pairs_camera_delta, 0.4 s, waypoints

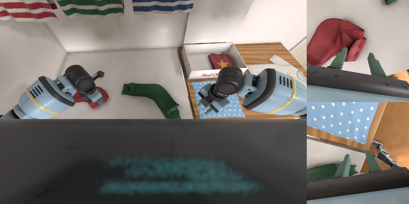R 243 28 568, 0 47 88, 54 75 -39, 40. L -298 -15 631, -12 36 92, 71 68 -18, 55. Base. Head 0 62. Camera 728, 0 -47 -88

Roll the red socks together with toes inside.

R: position x=+1 y=+1 z=+0 rotation rx=+0.0 ry=-0.1 rz=-0.5 | L: position x=+0 y=+5 z=+20 rotation rx=+5.6 ry=-5.1 rz=+3.5 grip=-10 | base forward=+0 left=+0 turn_left=+0.0
